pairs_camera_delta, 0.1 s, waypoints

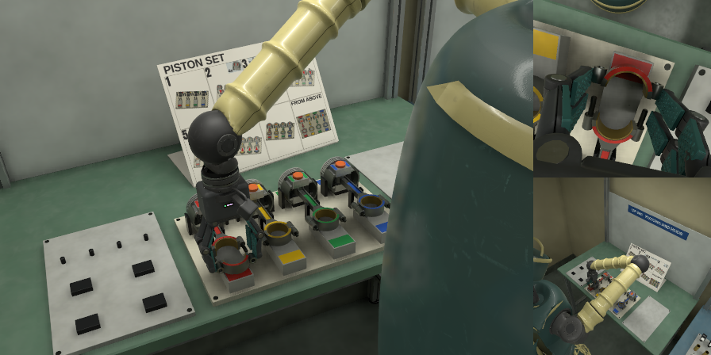R -64 136 970, 8 87 48, -92 25 -29, 75. Base. Camera 675, -5 -85 -52

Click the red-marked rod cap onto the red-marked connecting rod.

position x=+0 y=+4 z=+3 rotation rx=+0.3 ry=+0.1 rz=+0.2 grip=-10 | base forward=+0 left=+0 turn_left=+0.0
